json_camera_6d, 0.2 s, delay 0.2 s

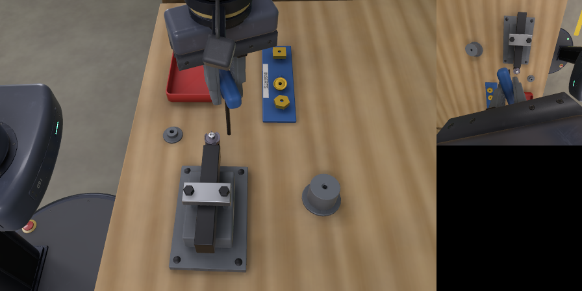R 10 -69 495, 6 57 82, -96 27 -12, 17. Base. Camera 559, -6 -57 -82
{"arm": {"position": [0.010, -0.069, 0.495], "rotation": [0.287, 0.774, -0.565, -0.956, 0.270, -0.115], "gripper": 0.017}, "base": [0.000, 0.000, 0.000]}

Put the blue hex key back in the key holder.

{"arm": {"position": [0.044, -0.057, 0.487], "rotation": [-0.550, 0.705, -0.447, -0.832, -0.421, 0.361], "gripper": 0.000}, "base": [0.000, 0.000, 0.000]}
